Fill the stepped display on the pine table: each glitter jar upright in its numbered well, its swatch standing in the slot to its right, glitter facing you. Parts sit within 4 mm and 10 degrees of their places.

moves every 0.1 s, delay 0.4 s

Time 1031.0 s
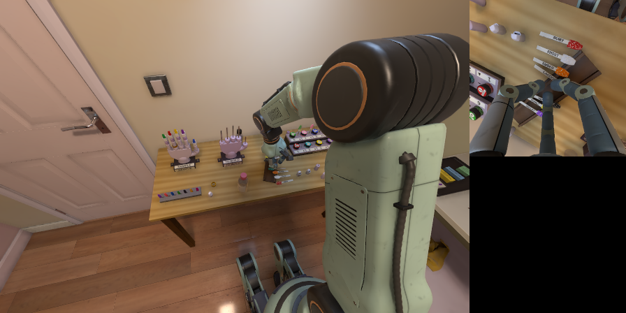C550 R542639357531595501405531498012t500486646i512507647m488507647e536521294

hold
R500501500
Rt500505500i496499500m504497500
hold
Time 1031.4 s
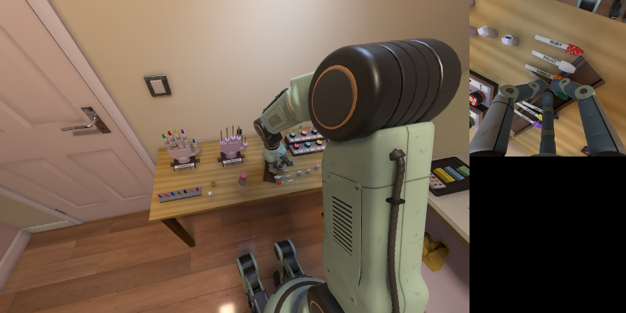C550 R543643356531595500405531497011t500486646i511506646m488507647e536522295

Rt500505500i496498500m505497500
Rt500505500i496498500m505497499
Rt500505500i496498500m505497499
Rt500501499i499499499m502499499
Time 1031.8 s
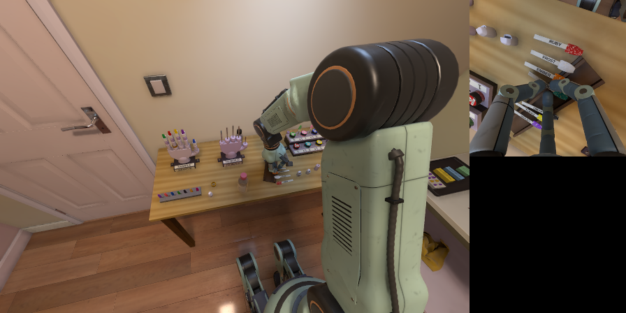C550 R543643356531595500405531497007t500489647i510505646m489506647e536522296

Rt500504498i495497497m506496497
Rt500505498i494497497m507496497
Rt500505498
hold
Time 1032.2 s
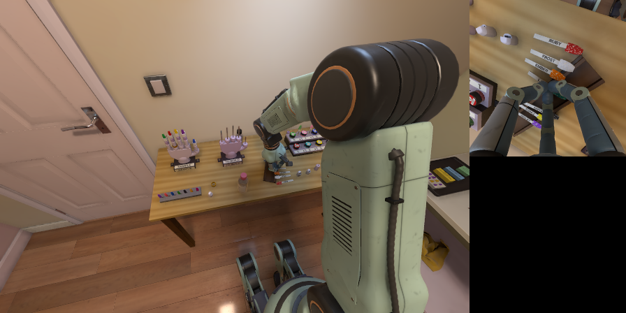C550 R543643356531595501405531497000t500493647i507504647m492504647e536522295

hold
R501499499
R501495499
R500491500
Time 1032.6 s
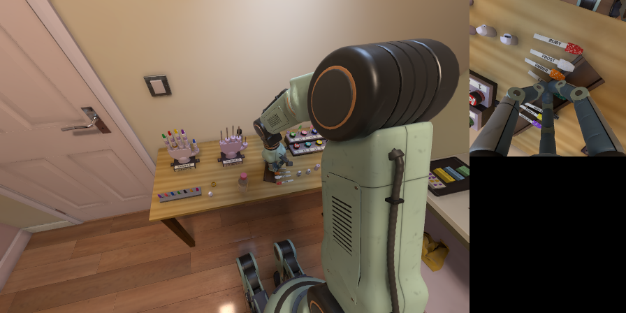C550 R543643356531595501405531497000t500493647i507504647m493504647e536522295

R500488501
R500489500
R500492500
hold
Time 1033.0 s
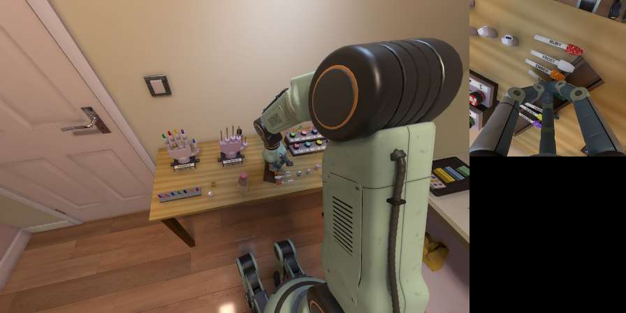C550 R543642356531595500405531497000t500493647i507504647m493504648e536521294

hold
hold
hold
hold
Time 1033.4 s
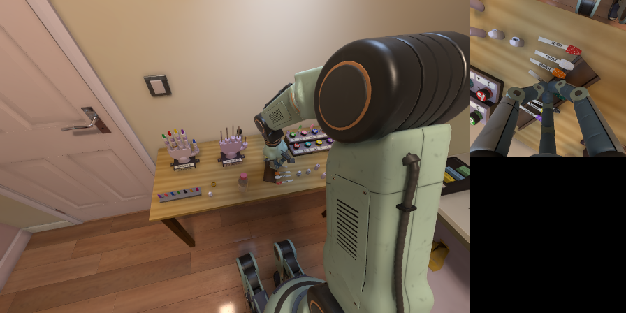C550 R543638356531595500405531497000t500493647i507504647m493504648e537520292

hold
R503495502501502501500
R507490504503506503500
R515484508504513508500t500504498
R523480513506519513500
R530479518507525517500
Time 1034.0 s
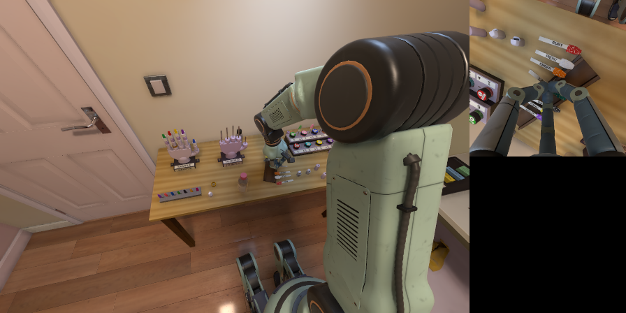C550 R543637356530595501405530499000t500493647i507504647m493504648e537519292

R534482520508528520500m506497497
R537486521509529521500
R538489522510528520500
R539492522511527520500
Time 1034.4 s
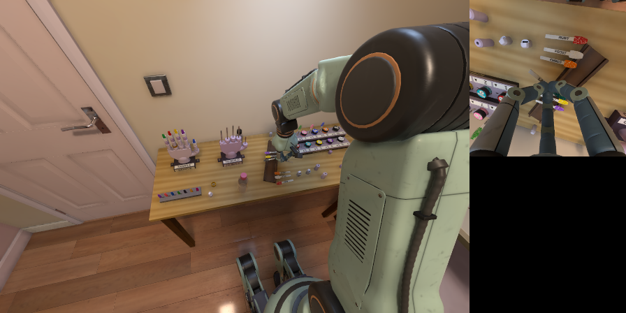C550 R552629362513599503404512527000t500493647i507504647m493504648e543517289

R538494522511526520500
R539496523512525519500
R538500523513525519500
R536503522513524518500
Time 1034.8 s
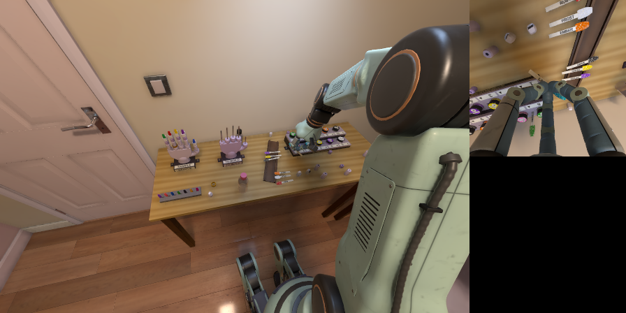C550 R567624372486598517425479563000t500493647i507504647m493504648e553518291

R535506522513522516500
R532512523512520515500
R526516520510517512500
R518515515507512509500
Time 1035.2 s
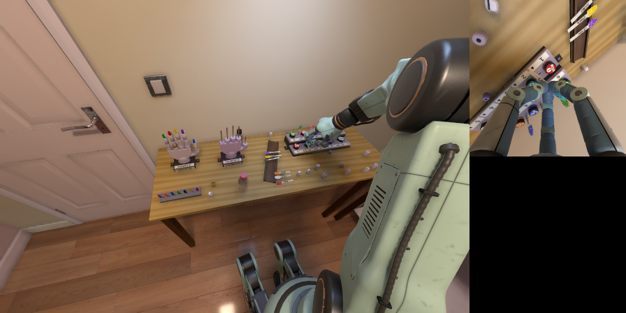C550 R583624382470586541462450578000t500493647i507504647m493504648e563522295

R508511508503506505500
R503506504
R500502501501501500500
R499500500t500503498
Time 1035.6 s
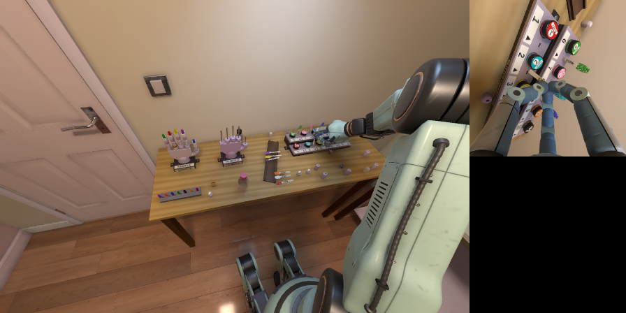C550 R595629392468573560493435575000t500493647i507504647m493504648e572528301

hold
hold
R500504501t500504498
R501507502500499501500
